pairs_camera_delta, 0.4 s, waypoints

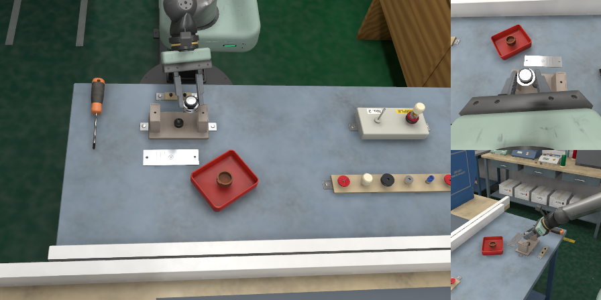R -82 -115 1197, 9 97 21, -97 13 -19, 37. Base. Camera 1067, 10 -52 -85

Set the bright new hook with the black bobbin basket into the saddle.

position x=-30 y=+19 z=+23 rotation rx=-0.6 ry=+1.0 rz=+2.3 grip=-10 | base forward=+0 left=+0 turn_left=+0.0
